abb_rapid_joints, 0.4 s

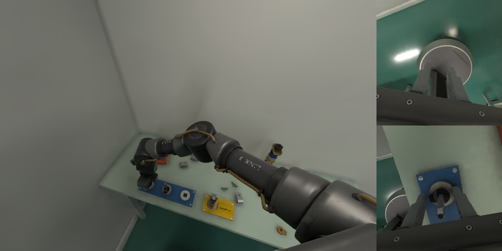R joints 74 -17 -117 54 -53 -3 -76, 510 115 32, 9 16 -98, 88 -48 0, 49. L joints -33 16 -17 135 20 -100 -147, 190 260 18, 0 0 -100, 50 -87 0, 30. Torso joints 825. Base. Camera 132 -17 747, 73 -15 -67, -21 -98 0
T_ROB_R: MoveAbsJ [73.8,-17.0,-117.0,54.3,-53.2,-2.6,-76.5], vmax, fine, tool0;
T_ROB_R: g_MoveTo 49.1;
T_ROB_L: MoveAbsJ [-32.5,15.6,-16.8,135.2,20.1,-100.3,-147.1], vmax, fine, tool0;
T_ROB_L: g_MoveTo 29.9;
Set_torso [824.7];
Set_base [0.0,0.0,0.0];

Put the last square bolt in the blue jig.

T_ROB_R: MoveAbsJ [79.7,-14.3,-112.3,63.6,-58.3,-3.9,-70.7], vmax, fine, tool0;
T_ROB_R: g_MoveTo 28.1;
